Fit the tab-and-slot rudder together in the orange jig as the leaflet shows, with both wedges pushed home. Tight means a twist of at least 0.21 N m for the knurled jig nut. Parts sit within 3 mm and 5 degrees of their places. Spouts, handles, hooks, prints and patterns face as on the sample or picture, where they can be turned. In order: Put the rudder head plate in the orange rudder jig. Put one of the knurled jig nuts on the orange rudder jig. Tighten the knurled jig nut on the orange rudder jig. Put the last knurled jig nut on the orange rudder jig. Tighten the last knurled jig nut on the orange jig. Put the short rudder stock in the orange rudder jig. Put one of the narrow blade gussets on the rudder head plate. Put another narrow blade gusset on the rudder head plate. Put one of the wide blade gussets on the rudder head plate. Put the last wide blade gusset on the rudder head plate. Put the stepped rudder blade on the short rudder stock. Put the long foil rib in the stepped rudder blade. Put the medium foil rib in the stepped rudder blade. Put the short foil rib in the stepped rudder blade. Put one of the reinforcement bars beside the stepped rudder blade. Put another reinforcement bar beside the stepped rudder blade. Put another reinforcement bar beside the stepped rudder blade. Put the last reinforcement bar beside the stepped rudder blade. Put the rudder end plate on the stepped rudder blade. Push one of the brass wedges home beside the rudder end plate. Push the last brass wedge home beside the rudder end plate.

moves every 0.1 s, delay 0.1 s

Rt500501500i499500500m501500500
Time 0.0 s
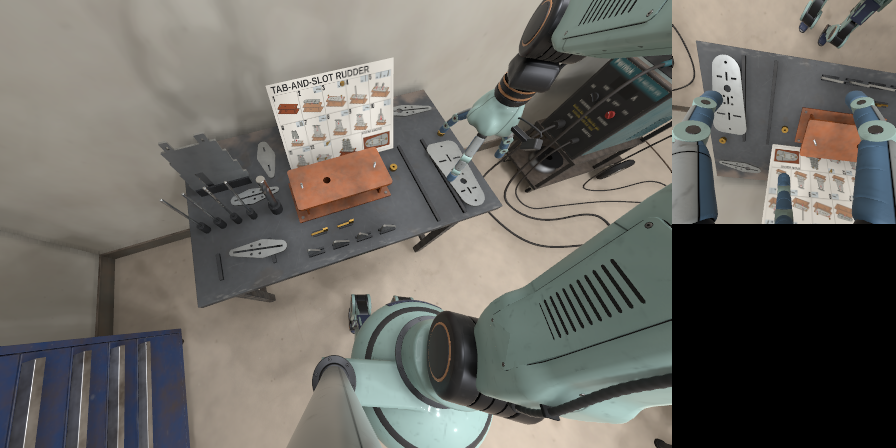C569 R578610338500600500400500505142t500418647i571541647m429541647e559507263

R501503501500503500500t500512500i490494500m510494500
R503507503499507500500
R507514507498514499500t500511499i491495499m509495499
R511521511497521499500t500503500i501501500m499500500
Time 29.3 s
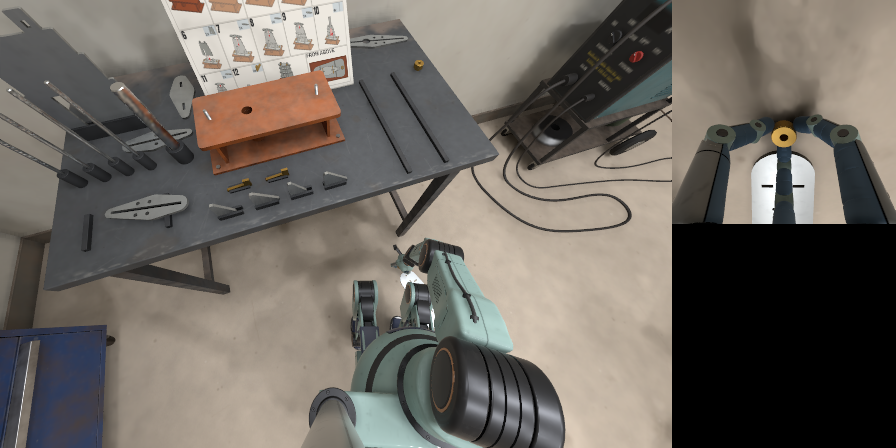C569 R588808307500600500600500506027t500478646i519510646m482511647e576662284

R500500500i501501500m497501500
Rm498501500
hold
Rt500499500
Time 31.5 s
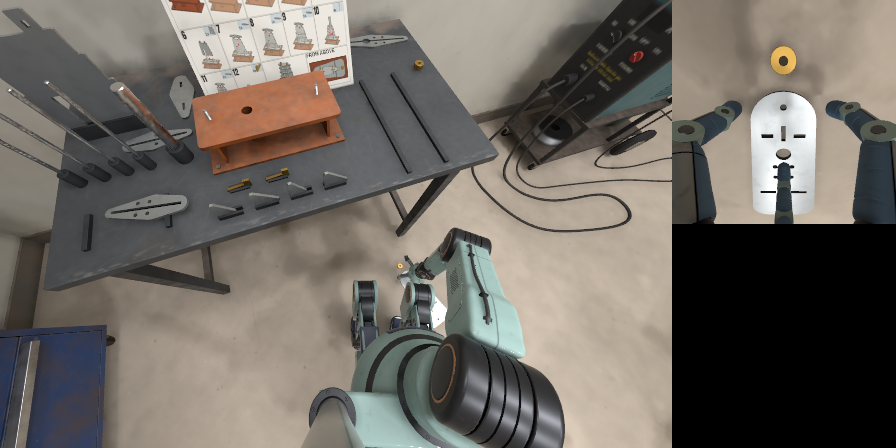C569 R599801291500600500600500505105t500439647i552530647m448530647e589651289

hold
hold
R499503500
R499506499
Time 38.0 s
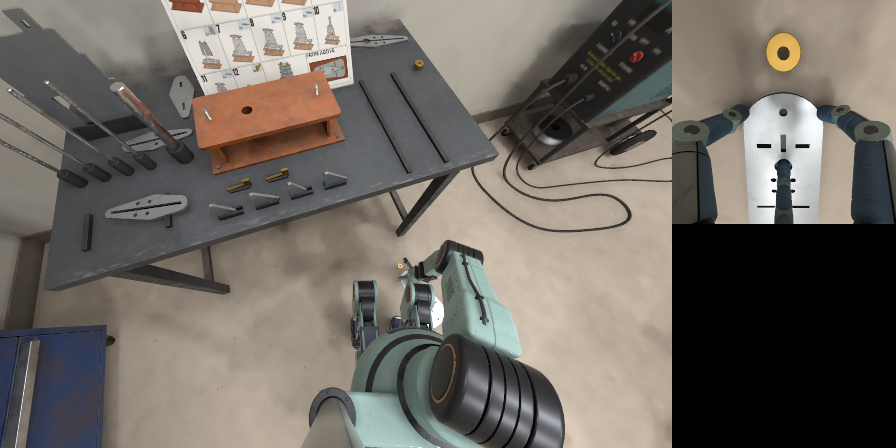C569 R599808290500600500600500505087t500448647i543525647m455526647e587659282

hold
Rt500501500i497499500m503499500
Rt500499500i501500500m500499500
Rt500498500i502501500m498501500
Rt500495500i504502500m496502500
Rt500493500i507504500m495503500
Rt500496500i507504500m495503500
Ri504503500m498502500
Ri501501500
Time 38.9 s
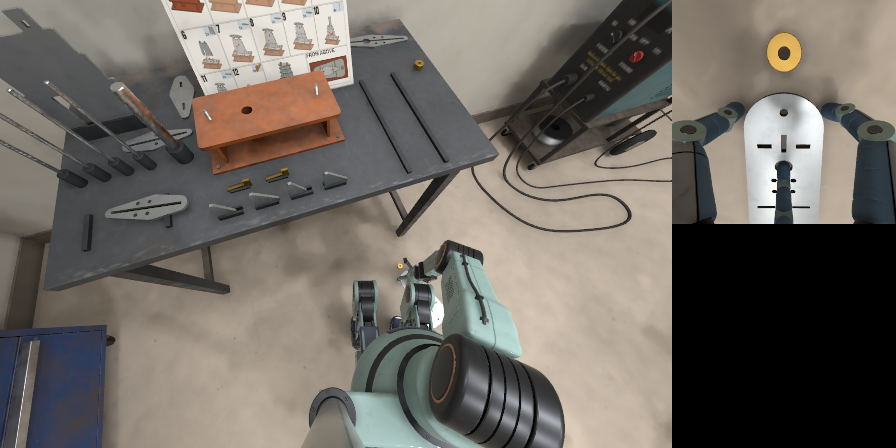C569 R599808290500600500600500505099t500442647i549528647m450528647e587659282

hold
hold
R500496500
R500492500
R501491500500497500500
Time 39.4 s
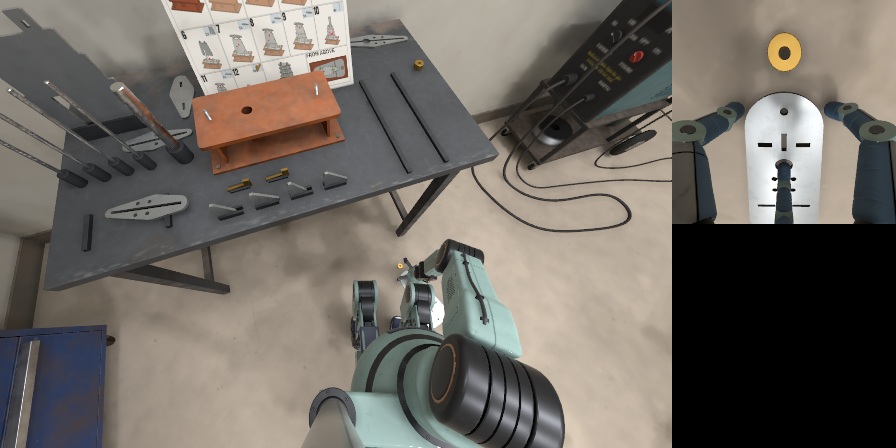C569 R599807290500600500600500505100t500442647i550529647m449529647e587659283

R501493500500494500500
R502494499501489499500
R503494500501487499500
R502497499500492500500
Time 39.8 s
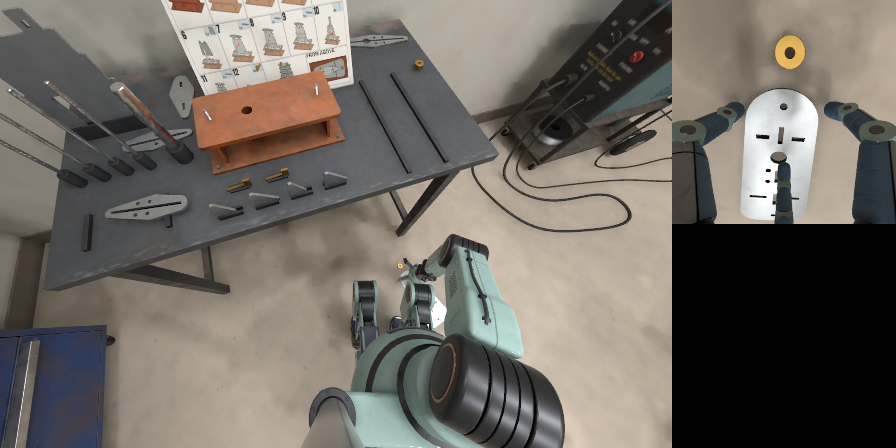C569 R600804290500600500599500516100t500442647i550529647m449529647e589655285

R500499500500497500500
hold
hold
hold
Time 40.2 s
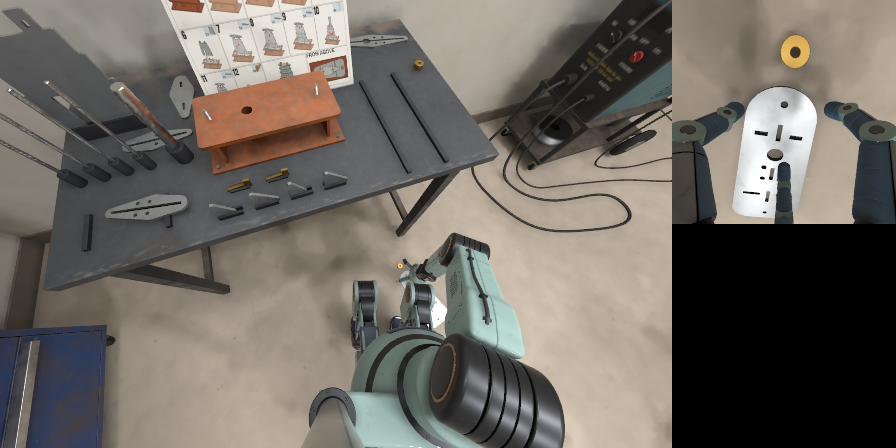C569 R600803290500600500598500521100t500442647i550529647m449529647e589654286

Rt500497500i502501500m498501500
Rt500483499i514508499m486508499
Rt500464492i530517492m470517493
Rt500456483i539523484m461522484
Rt500468483i533519482m467519482
Rt500476485
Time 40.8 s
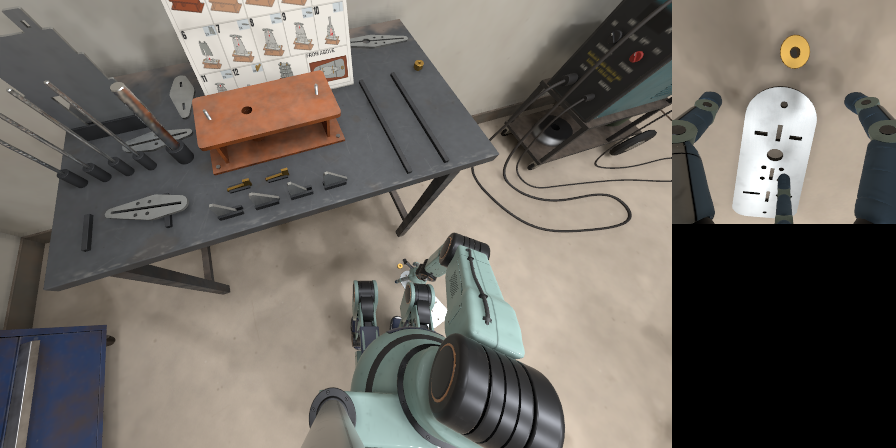C569 R601803290500600500598500521142t500415643i576544642m424544642e589654286

Rt500479485
Rt500479484
Rt500479480
Rt500478480
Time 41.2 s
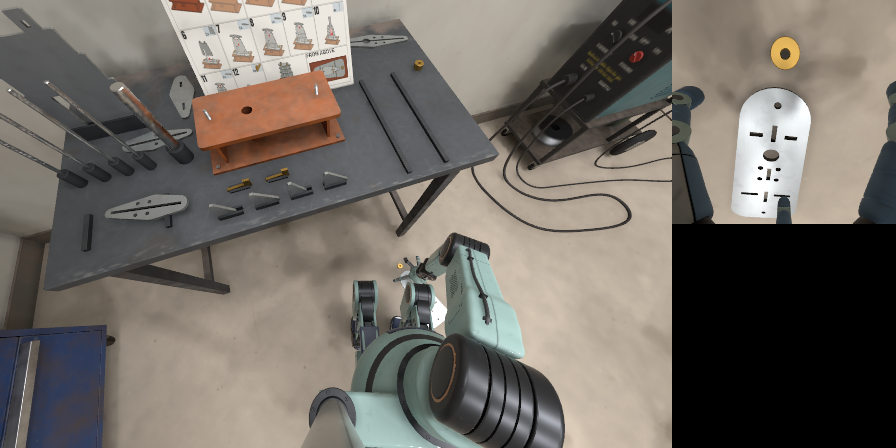C569 R601803291501600500598499519142t500405637i595555629m405555629e589654286

Rt500478480
Rt500480482
Rt500480482 B497498500
Rt500479481 B489491500
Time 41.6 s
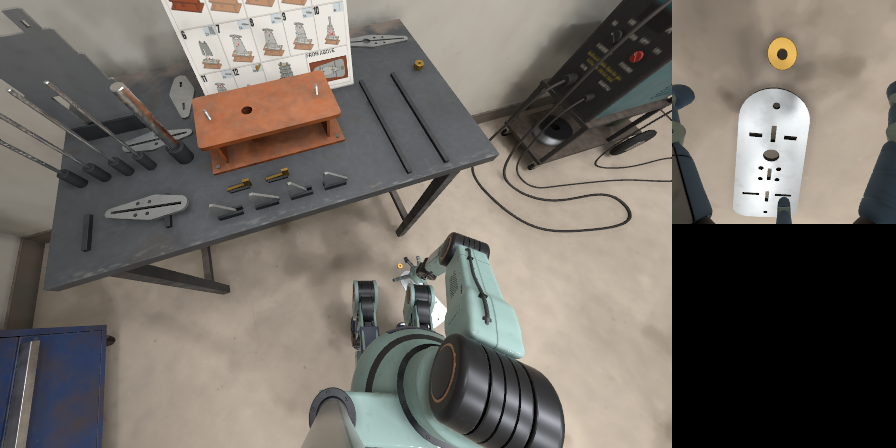C569 R602803292502600500599498517142t500400631i595555629m405555629e589654286

Rt500478481 B480483500
Rt500478480 B474478500
Rt500478480 B475479500
Rt500478479 B481484500
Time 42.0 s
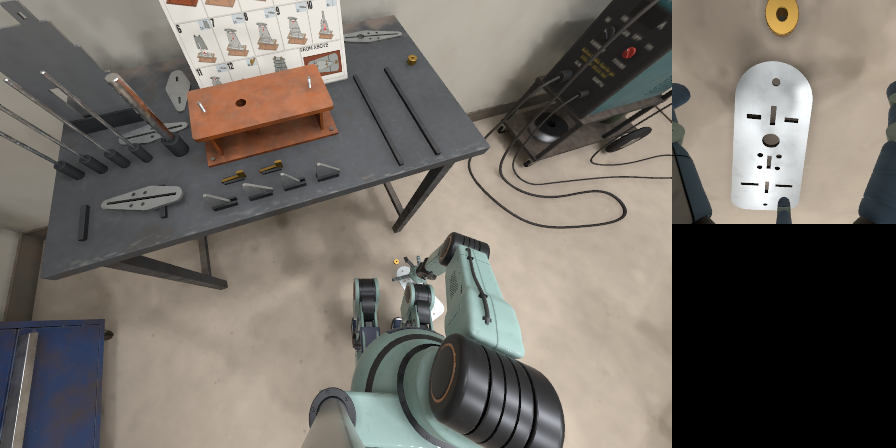C569 R602803292502600500599498516142t500397630i595555629m405555629e589654286

Rt500478479
Rt500478478
Rt500478478
hold
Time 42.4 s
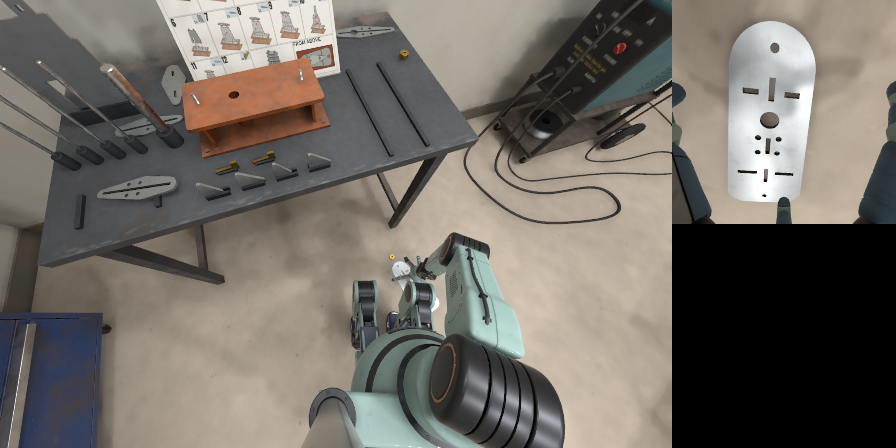C569 R602803292502600501599498516142t500395629i595555629m405555629e589654286

hold
hold
R504500505500500500500t500498500i493496505m507496505
R508500510t500510509i489493508m512493508
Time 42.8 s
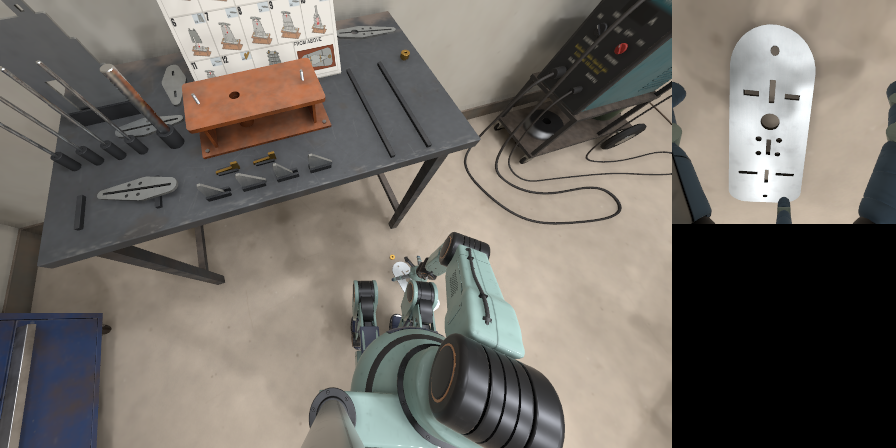C569 R602803292502600500599498515142t500393629i595555629m405555629e589654286

R510499513t500512510i489493509m511493509
R506500506t500512509i490494508m511494508
Rt500508505i494497504m505497504
R501501501t500507505i495497504m505497504
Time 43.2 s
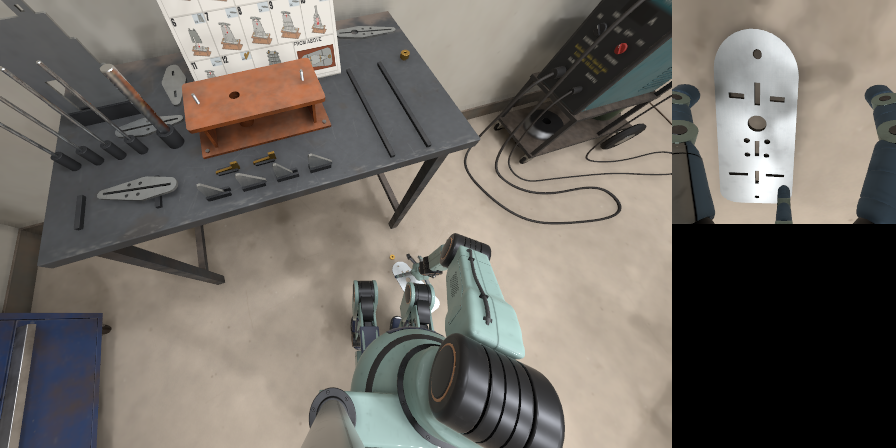C569 R605803295502600501599498515142t500402637i582547639m418547639e590654286

hold
Rt500502501i495497503m504498503
Rt500509504i486492507m514492507
Rt500501500i500500499m501500500
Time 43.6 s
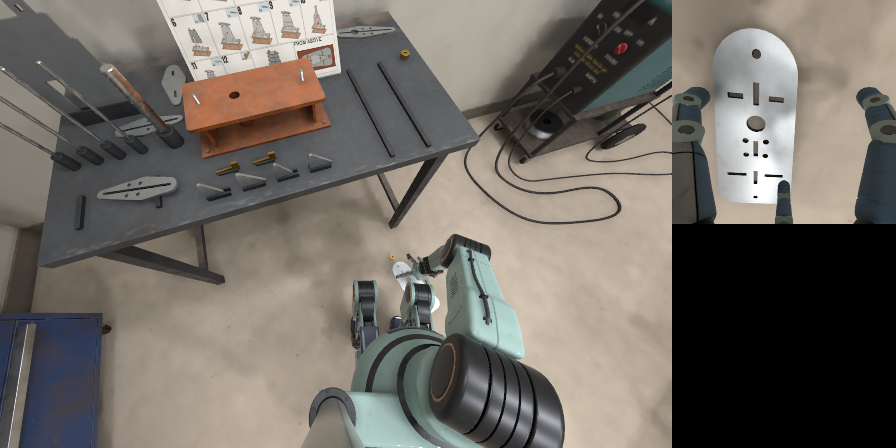C569 R605803296502600501599498516142t500408641i577545642m422545642e590655285

Ri503502498m498501498
hold
Rm496502498
R499500500t500493496i507504495m493504495
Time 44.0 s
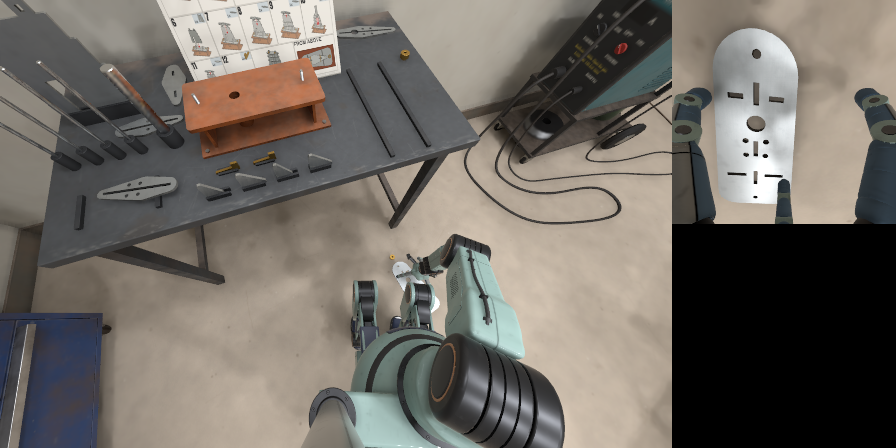C569 R605803296502600501599498516142t500409641i578545642m423545642e590655285

R497498502t500493495i507504495m493504495
R494496504
R492495506
R492495506
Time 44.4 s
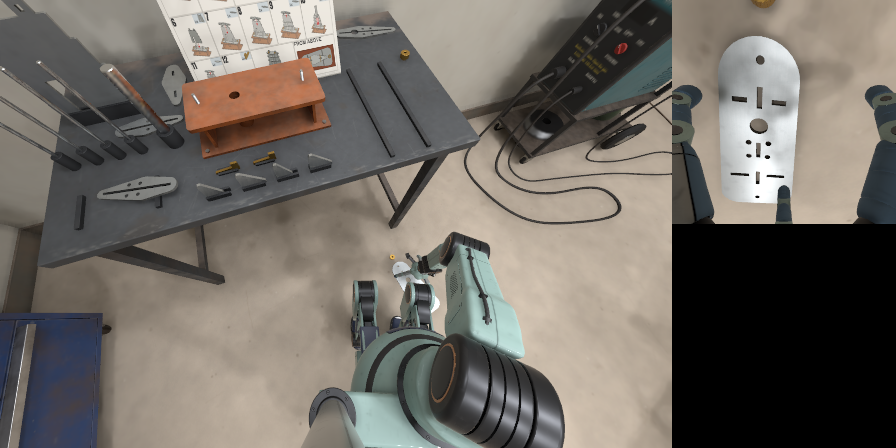C569 R603802297502600501599498516142t500403637i584548637m416548637e589654286

R493495505
R493496504
hold
R499499501
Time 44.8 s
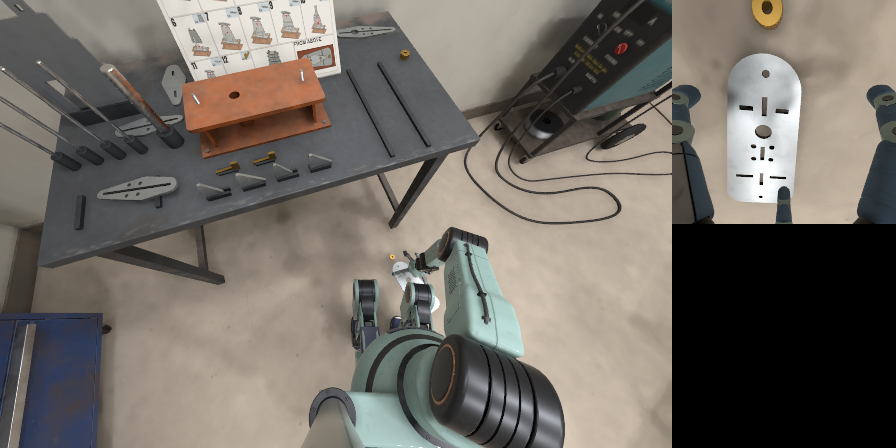C569 R600800299502600501599498516142t500402636i585549637m415549637e587652289

hold
hold
hold
B502504500
B506511500
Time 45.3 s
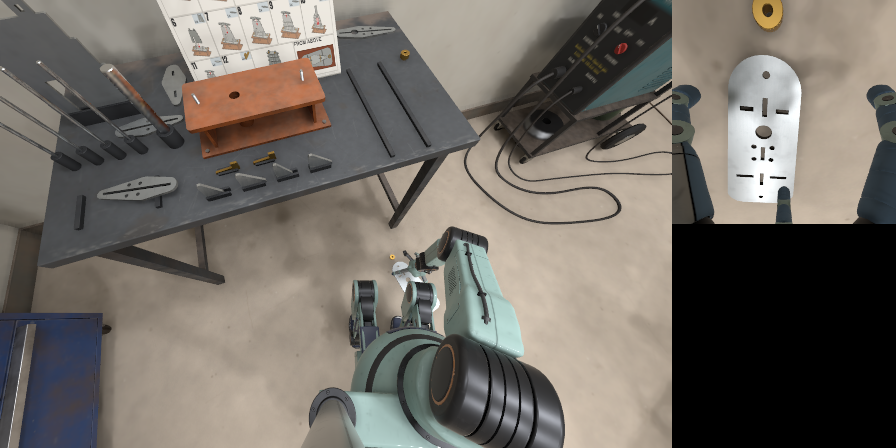C569 R600800299502600501599498516142t500402636i585549637m415549637e587651290

B510519500
B513525500
B515529500
B516532500
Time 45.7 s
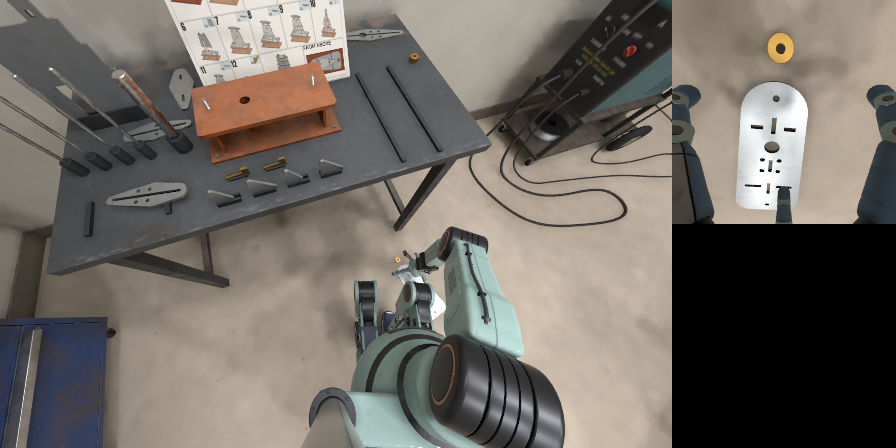C569 R600800299502600501599498516142t500402636i585549637m415549637e589651289

B516532501
B515530501
B513526500
B510520500
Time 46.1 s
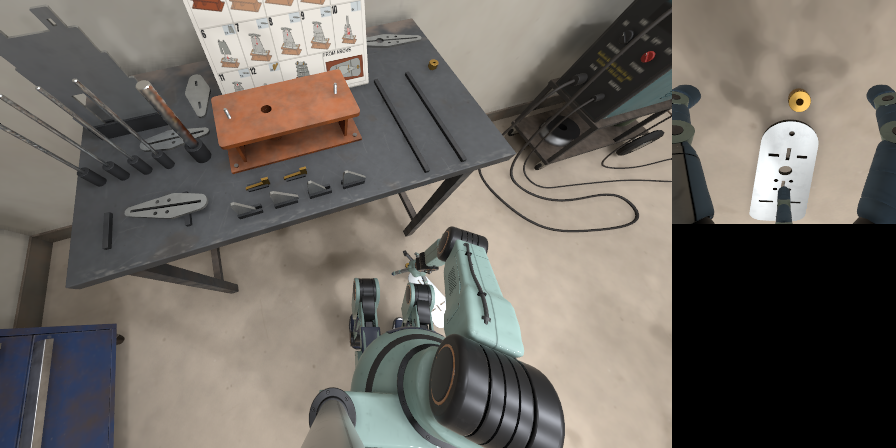C569 R600800299502600501599498516142t500402636i585549637m415549637e589651289

B507514500
hold
B501501494
B500499483
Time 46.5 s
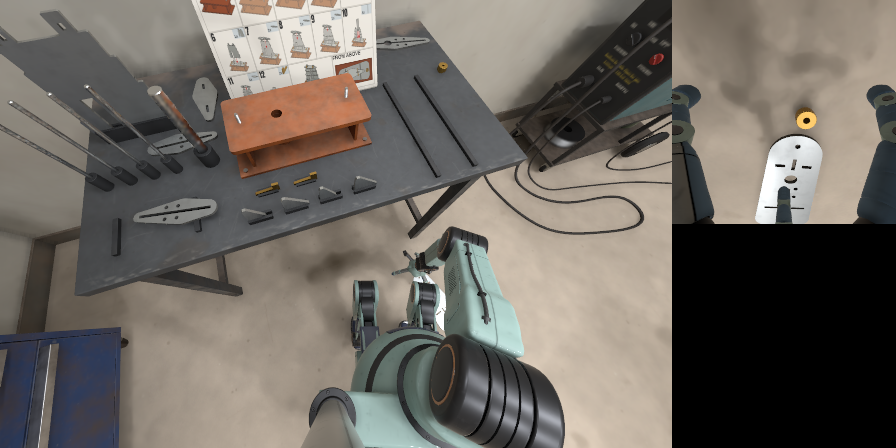C569 R600800299502600501599498516142t500402636i585549637m415549637e587651290

B500500468
B500500455
B500500443
B500500434
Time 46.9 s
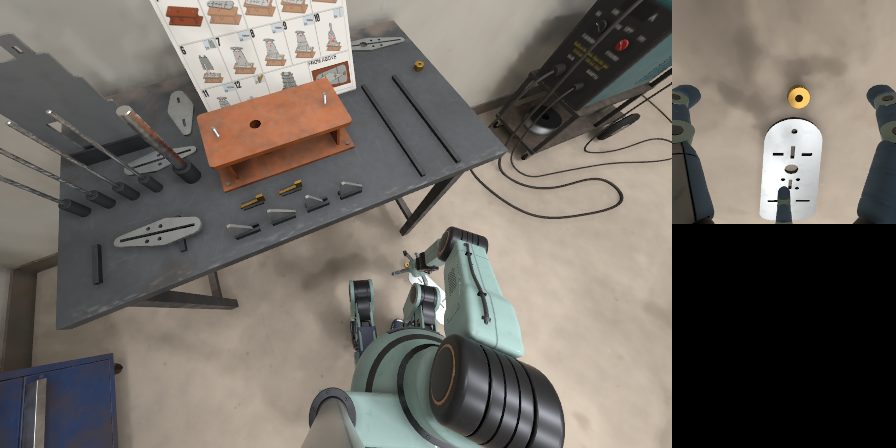C569 R600800299502600501599498516142t500402636i585549637m415549637e586651290

B500501430
B500501428
B500500428
B500500432
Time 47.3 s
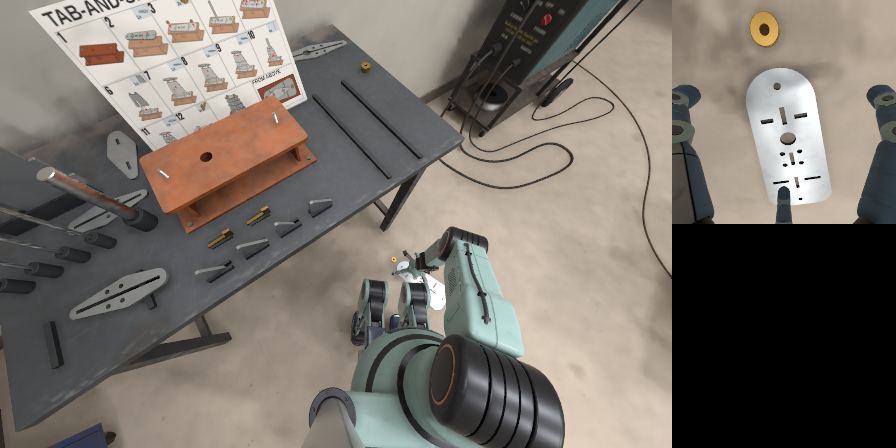C569 R600800299502600501599498516142t500402636i585549637m415549637e586651291

B500500440
B500500449
B500500461
B500500475
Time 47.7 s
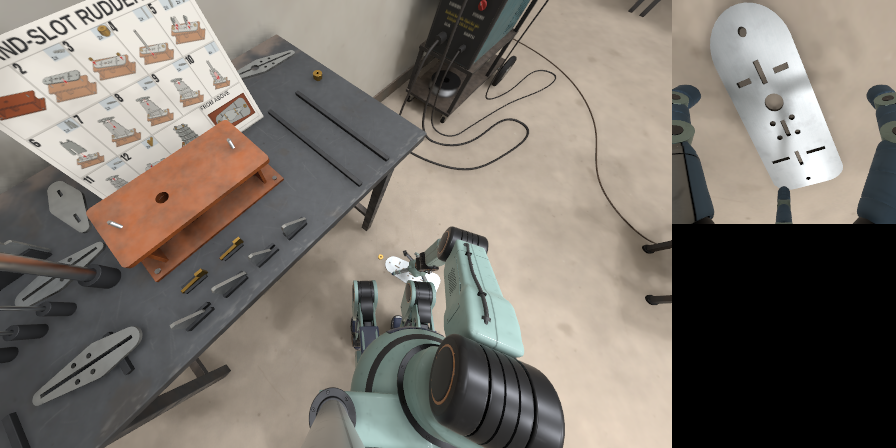C569 R600800299502600501599498516142t500402636i585549637m415549637e586651290

B500500489
hold
hold
R496502499500503500500t500504503i495497504m504498503 B500500499
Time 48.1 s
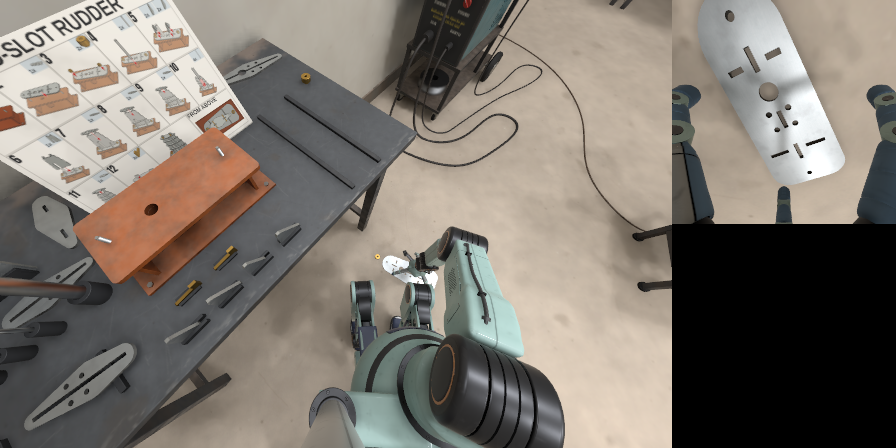C569 R600800299502600501599498516142t500402636i585549637m415549637e587651290

R491504499500505501500
R488506499500507501500t500504503i495497504m504498503
R487506499500508501500t500504503i497498503m504498503
R487506498499508501500m503498503
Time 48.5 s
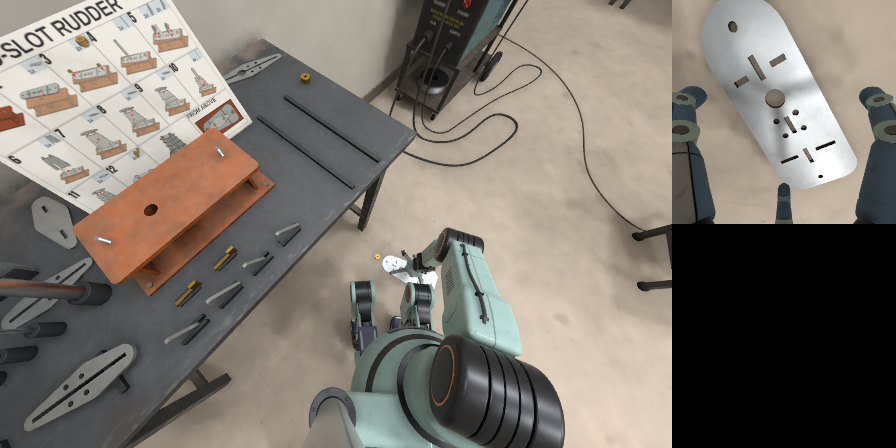C569 R596802299501600501600499508142t500406639i580546641m419547639e585653289

R487507498499507501500t500504502i493496504m506497504
R489506499500506500500t500502501i499500500m501499501
R491504500500505500500
R495502499500503500500
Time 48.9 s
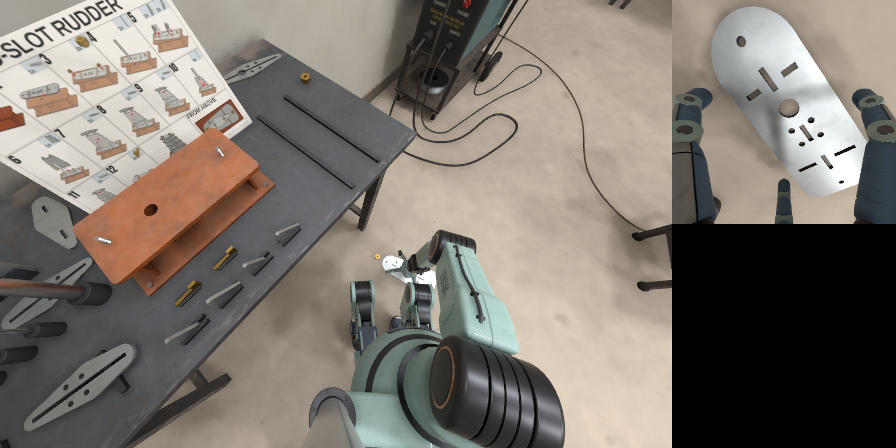C569 R591804298500600500600500497142t500410642i576544643m423545642e582655289

hold
R500501500
hold
hold
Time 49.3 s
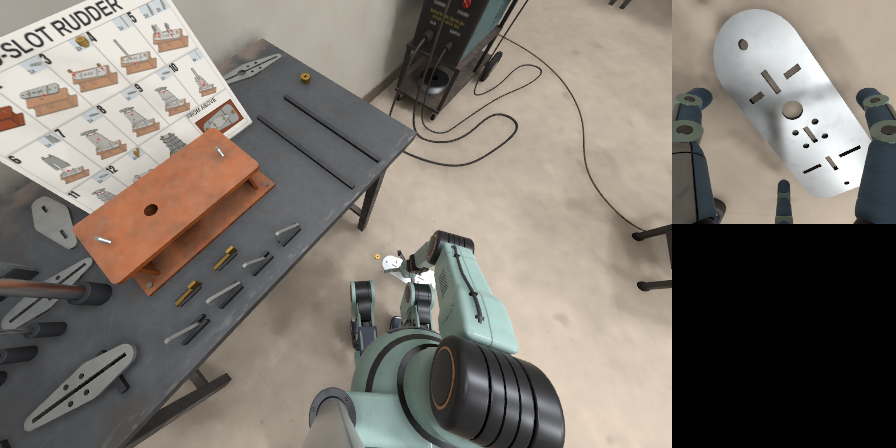C569 R590805298500600500600500495142t500410642i578545642m422545642e581656289

hold
R500503500
R500506500500500501500
R501507501
R501507501
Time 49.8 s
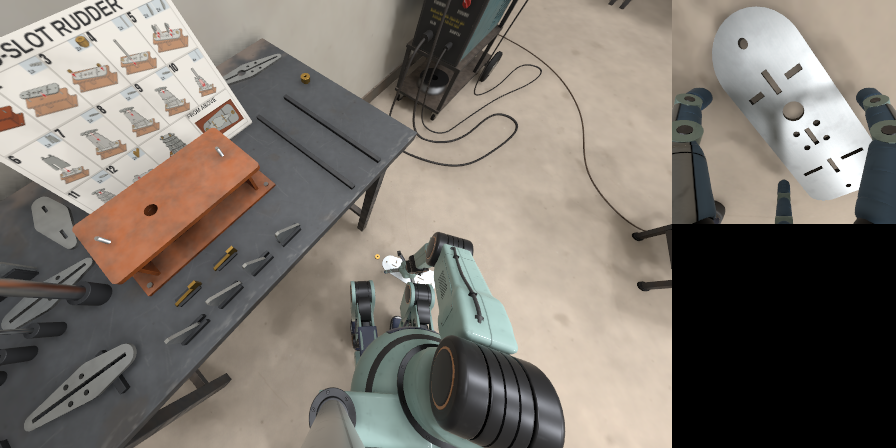C569 R590806298500600500600500496142t500410642i578545642m422545642e581657288

R500506500
R500505501
R501505500
R500504500
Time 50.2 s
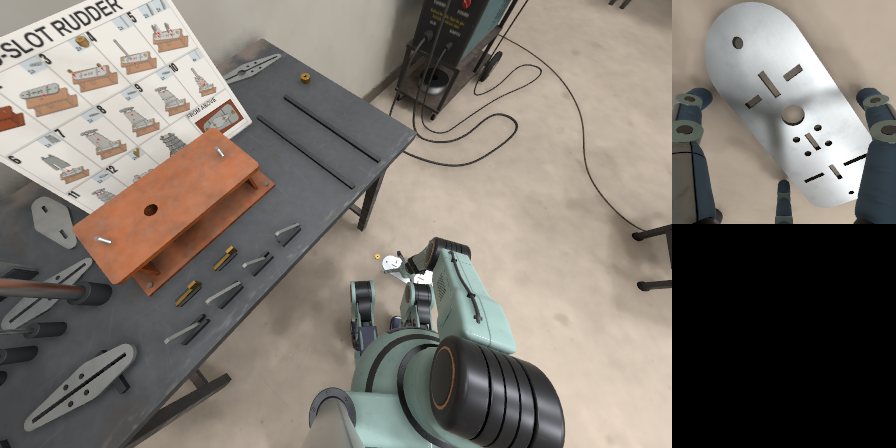C569 R590809298499600500600501496142t500410642i578545642m422545642e580660285

R500502500
hold
hold
hold
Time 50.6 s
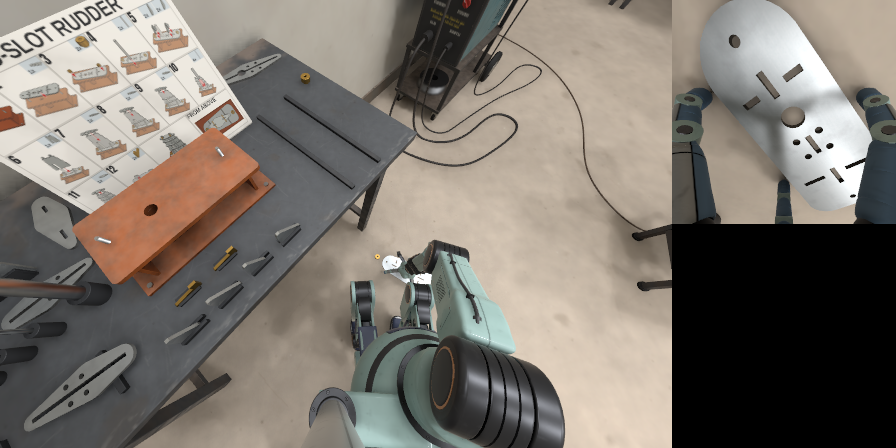C569 R590810298499600500600501496142t500410642i578545642m422545642e580662284

Rt500510505i490494505m510495505
hold
Rt500509504m509495504
Rt500507502i492495503m508496503
Ri496497502m507496502
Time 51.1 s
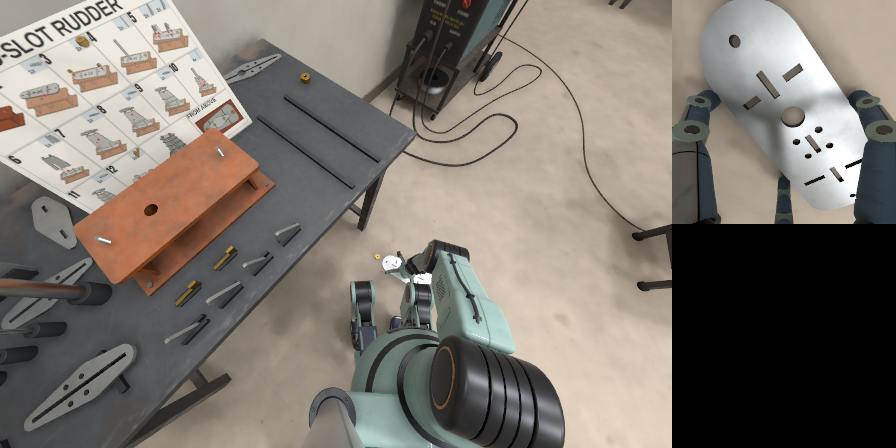C569 R590809298499600500600501496142t500418645i572542645m428542645e580661284

Rt500507501m508495502
Rt500509501m508495502
Rt500506501m508495502
Rt500506501
Rt500506501
hold
Ri503502499
Rt500507503i494497503m514493504
Rt500524505i472484507m535480504
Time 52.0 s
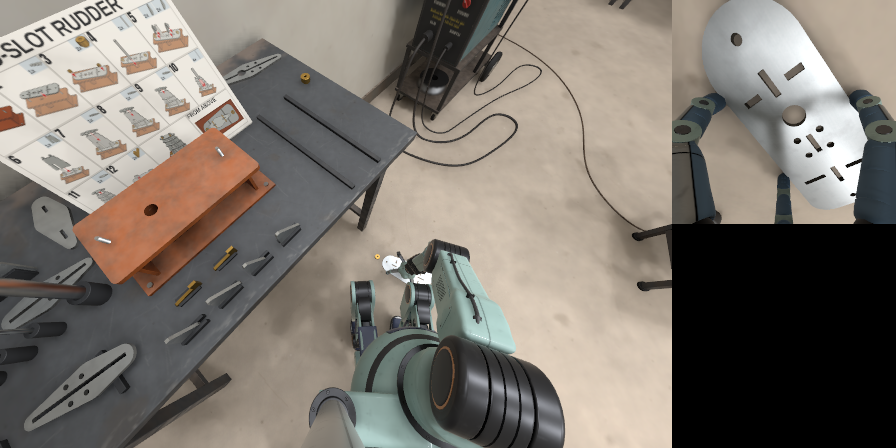C569 R590809297499600500600501496142t500423645i574543644m431539645e580661284

Rt500541503i450471505m555469498
Rt500546501i444468502m560466493
Rt500540499i446469503m553473492
Rt500533497i447470503m539488493
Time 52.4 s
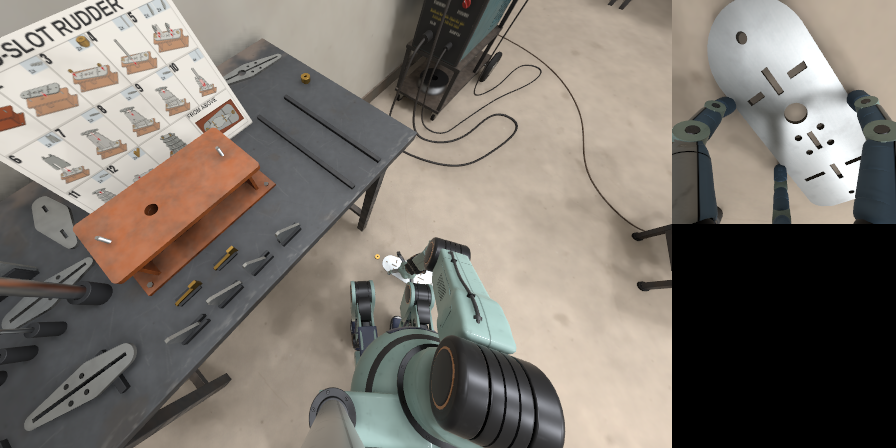C569 R590808298499600499600501497117t500436649i570540646m449519648e580660286

Rt500529496i459474501m529499494
Rt500521497i470479503m520508498
Rt500512499i481485504m511514501
R501505496t500508501i485487504m506511502
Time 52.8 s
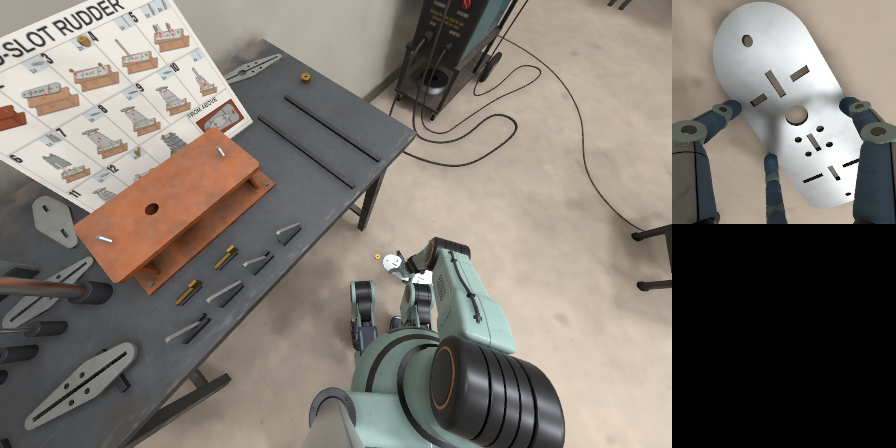C569 R591808299499600501600501497105t500439647i563540647m455506645e580660286

R500500496t500492502i497494502m492518504
R500497496t500479499i511502498m474529501
R500494495t500473495i516505495m467533497
R500492495t500476492i518507493m468531490
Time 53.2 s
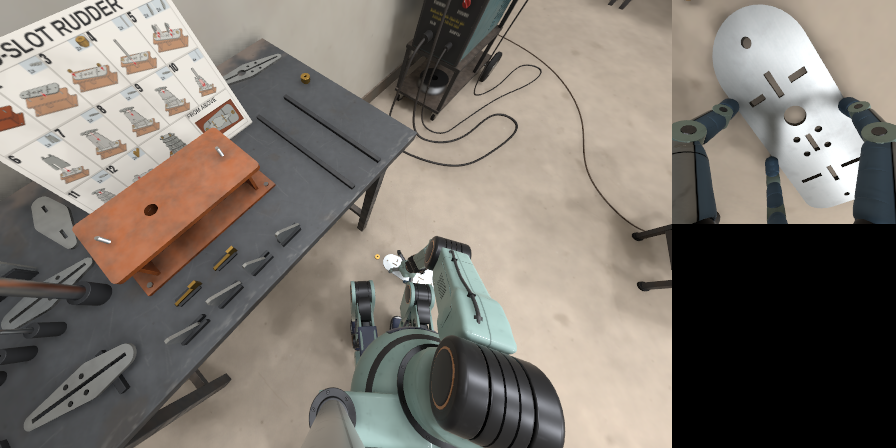C569 R591807299499600501600501496117t500431648i563539647m446515648e580659286

R500490498t500488495m485519492
R500493498t500496498i503502498m497509497
Rm503502501
Ri499499501
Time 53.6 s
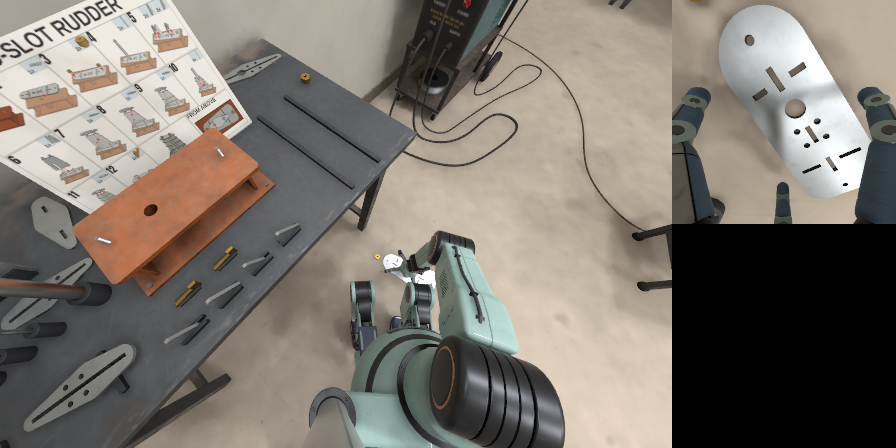C569 R591805298499600500600501496142t500409641i580546641m419546640e581656289

R499499499
hold
hold
hold
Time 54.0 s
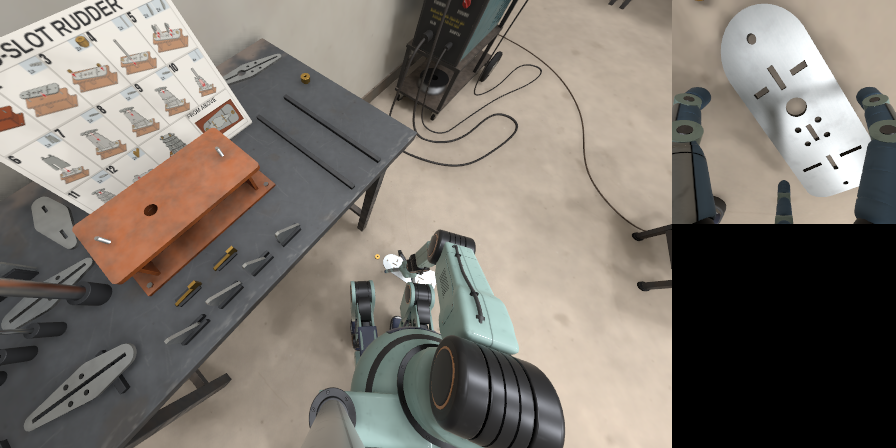C569 R590804298499600500600501495142t500409641i579545642m421546642e581655289

R504501499500501500500
R507502498t500501500
R509502497500502500500
R510502496500502499500
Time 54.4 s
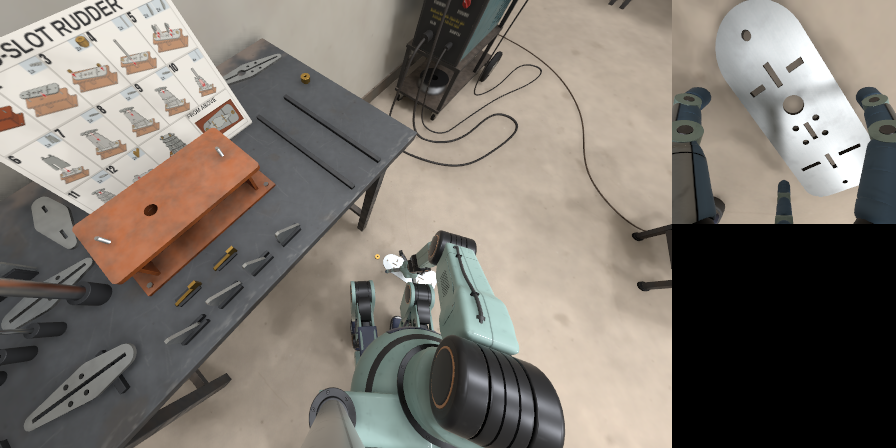C569 R592805297499600500600501495142t500409641i579545642m421545642e582656288

R510502496500502499500
R509503497500502500500
R506505499
R502506500
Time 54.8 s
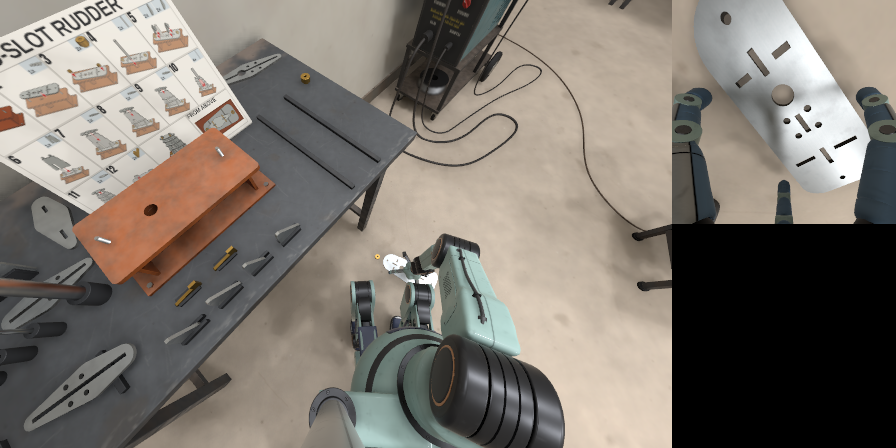C569 R596806296500600500600500492142t500410641i579545642m421545642e585657286

R500507500
R500507500
R500506500
R500505500
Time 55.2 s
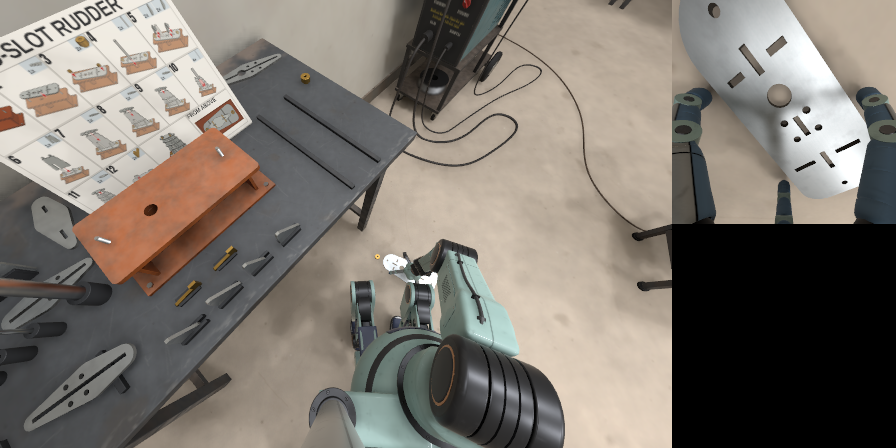C569 R597808296500600500600500491142t500410641i579545642m421545642e584660283

hold
hold
hold
R500501500
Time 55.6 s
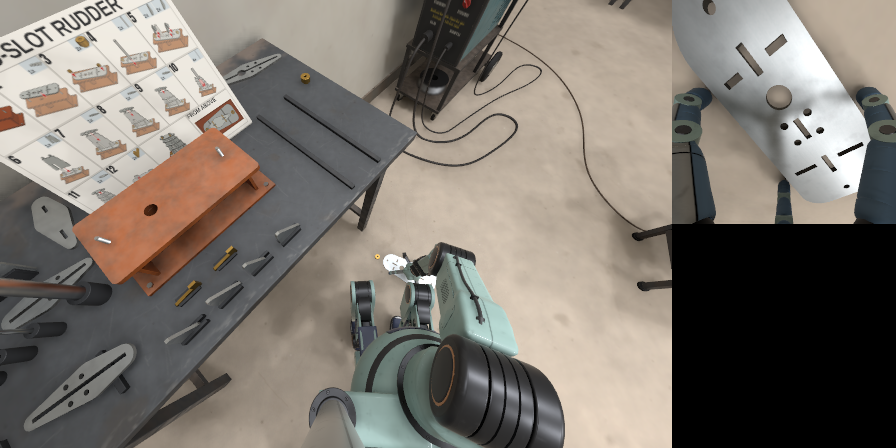C569 R597809296500600500600500491142t500410641i579545642m421545642e583662282

R500502500
R500503500
hold
R500502500
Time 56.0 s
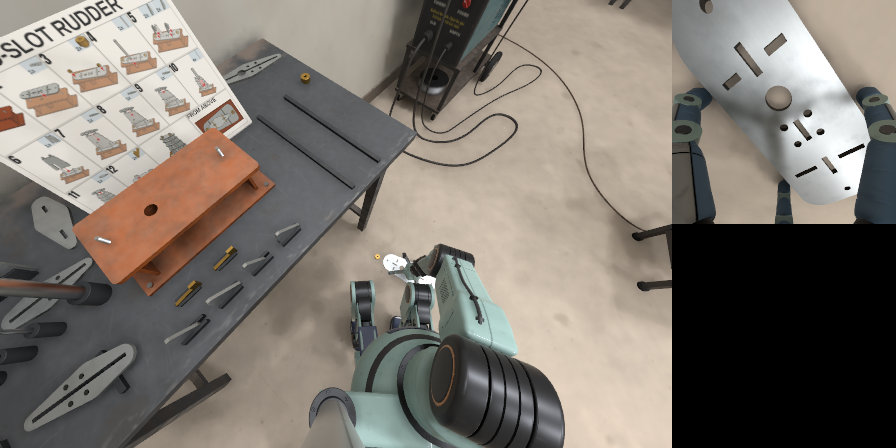C569 R597810296500600500600500491142t500410641i579545642m421546642e583663281

R500503500i499500500
Rt500500501m501499500
R500500500m502499501
hold
